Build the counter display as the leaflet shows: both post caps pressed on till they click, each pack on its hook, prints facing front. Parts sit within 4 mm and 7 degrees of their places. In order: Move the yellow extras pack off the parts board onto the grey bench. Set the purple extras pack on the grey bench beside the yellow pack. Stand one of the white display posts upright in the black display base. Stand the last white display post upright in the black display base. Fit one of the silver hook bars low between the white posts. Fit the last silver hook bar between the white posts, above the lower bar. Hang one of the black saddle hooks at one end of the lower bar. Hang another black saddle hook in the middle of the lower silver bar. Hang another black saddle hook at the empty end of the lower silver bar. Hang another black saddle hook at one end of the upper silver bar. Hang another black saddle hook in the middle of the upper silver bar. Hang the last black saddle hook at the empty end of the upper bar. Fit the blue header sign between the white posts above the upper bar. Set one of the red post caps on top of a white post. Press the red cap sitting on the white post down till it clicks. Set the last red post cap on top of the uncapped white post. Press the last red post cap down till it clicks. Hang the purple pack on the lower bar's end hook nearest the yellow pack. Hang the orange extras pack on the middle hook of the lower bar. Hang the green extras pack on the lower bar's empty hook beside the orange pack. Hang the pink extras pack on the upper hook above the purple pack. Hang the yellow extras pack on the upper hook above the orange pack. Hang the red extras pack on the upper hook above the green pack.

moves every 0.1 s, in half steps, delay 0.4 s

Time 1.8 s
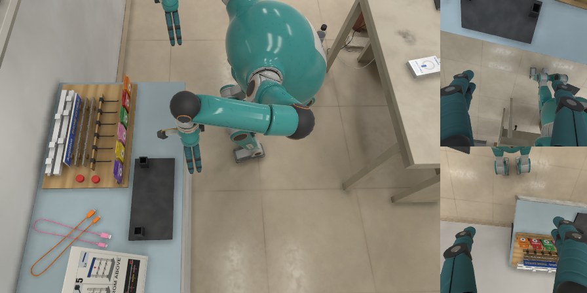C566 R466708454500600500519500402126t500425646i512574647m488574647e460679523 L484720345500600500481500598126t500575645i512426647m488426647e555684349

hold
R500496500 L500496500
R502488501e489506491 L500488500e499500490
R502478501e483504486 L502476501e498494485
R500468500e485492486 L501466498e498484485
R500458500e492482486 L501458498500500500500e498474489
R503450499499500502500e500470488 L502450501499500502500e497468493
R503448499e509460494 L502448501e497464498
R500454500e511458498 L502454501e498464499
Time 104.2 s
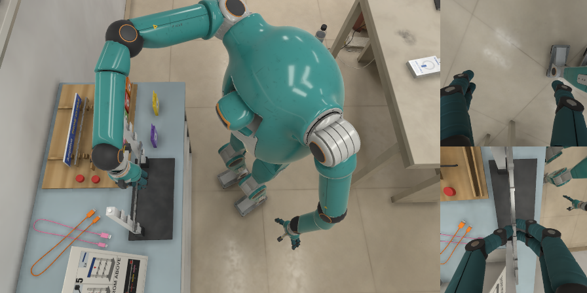C566 R441740323510600500599490503000t500492644i512509646m488509646e444661394 L592892308500600500446500584126t500575645i512426647m488426647e599759308

R500516500
R500514500500500496500
R503512499500500496500
R503508499
hold
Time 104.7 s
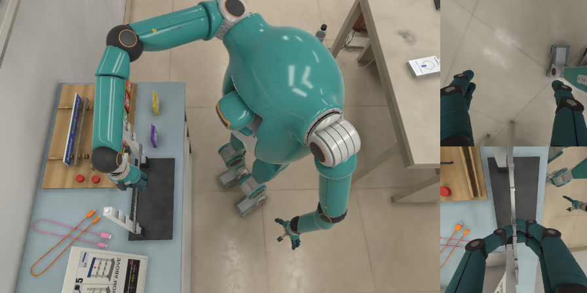C566 R441745323511599500599489503000t500492644i512509646m488509646e443664394 L592892308500600500446500584126t500575645i512426647m488426647e599759308

hold
hold
hold
Rt500515493i500486494m500486494
Rt500499500i500499500m500499500
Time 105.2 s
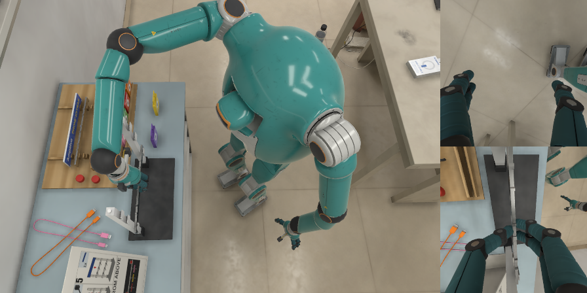C566 R441747323513599500599487503000t500492644i512509646m488509646e443666393 L592892308500600500446500584126t500575645i512426647m488426647e599759308

Rt500498500i500501500m500501500
Rt500498500i500503500m500503500
R497504501t500497500i500504500m500504500
Rt500495500i500505500m500505500
Rt500495501
hold
Rt500498501
Rt500498500
hold
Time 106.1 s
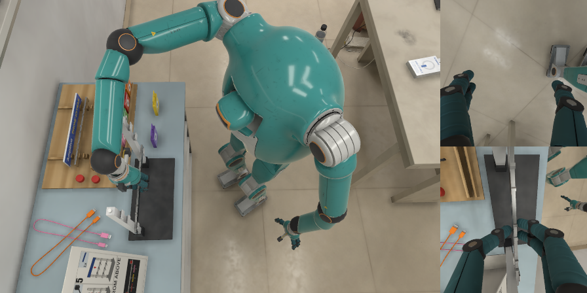C566 R441748323513599500599487503010t500487645i512514647m488514647e442666393 L592892308500600500446500584126t500575645i512426647m488426647e599759308

hold
hold
E498500
E485500
E466500
E456500
E463500
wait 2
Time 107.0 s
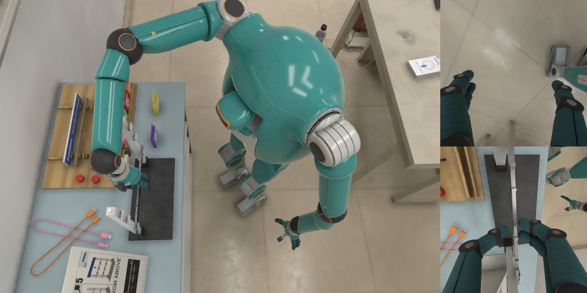C566 R441748323513599500599487503016t500483645i512516647m488516647e442666393 L592892308500600500446500584126t500575645i512426647m488426647e599759308

hold
hold
hold
hold
R504474499t500502500i500498500m500498500e504480501
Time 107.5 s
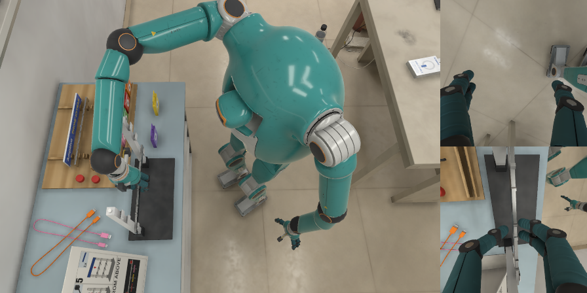C566 R441748323513599500599487503016t500483645i512516647m488516647e442666393 L592892308500600500446500584126t500575645i512426647m488426647e599759308

R513450500t500503499i500497499m500497499e507464504
R543454502t500502500i500499500m500499500e508458507
R574474510t500504499i500497499m500496499e505460510
R579486536501500504500t500500501i500500501m500501500e500454527
R568492566500500508500m500501500e495446544
R552494586500502508500e496444557
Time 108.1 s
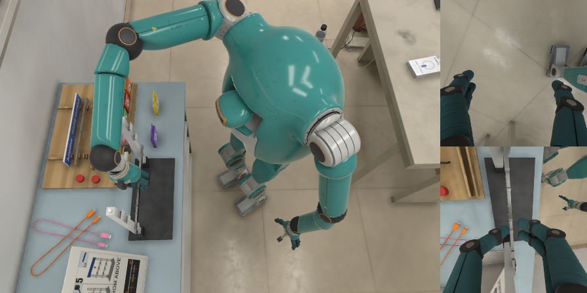C566 R445740323513599500599487503012t500485645i512514646m488514646e444660394 L592892308500600500446500584126t500575645i512426647m488426647e599759308

R539500599502502509500e494450563
R529496600500500513500e499450566
R517502603500500513500e501458567
R490500597500500513500e500466571
R461506589502500513500e494482569
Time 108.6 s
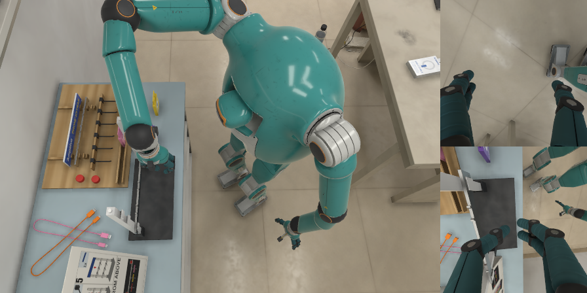C566 R462738341506600499600494502012t500485646i512514647m488514646e443646407 L592892308500600500447500584126t500575645i512426647m488426647e600759308

R433510572502500513500e491496566
R413510555502500513500
R405510547502500513500
R403514544500500513500
R404512542500500513500e495512546
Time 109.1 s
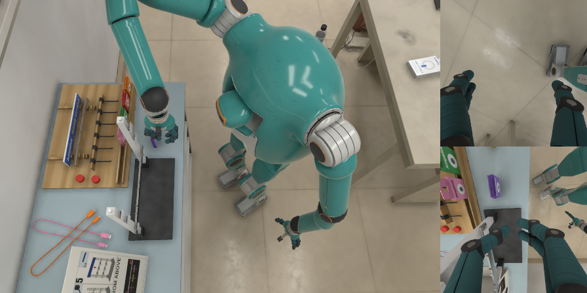C566 R455739366493600499600507502012t500485646i512514647m488514646e442639426 L592892308500600500446500584126t500575645i512426647m488426647e600759308

R403514538500500515500e495512536
R404514530500500515500e494516527
R400518527500500513500
R398518522500500513500e485538523
R398522520500500513500
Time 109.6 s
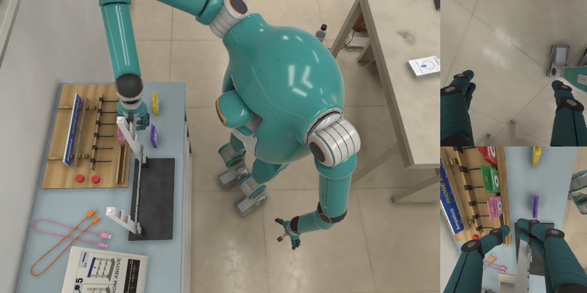C566 R429742377481598499598519502012t500485646i512514647m488514646e440642440 L592892308500600500447500584126t500575645i512426647m488426647e599759308

R401522518500500513500
R399518516500500515500
R399522516500500515500
R401526517498500512500
R414542514499500510500e487536480
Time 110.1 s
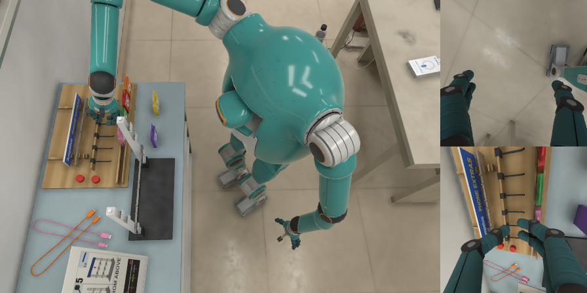C566 R401747383470596499596530502012t500485646i512514647m488514646e436651444 L592892308500600500446500584126t500575645i512426647m488426647e600759308

R435556510499500510500
R463562504
R487558500
R498534499499500502500
R500510500
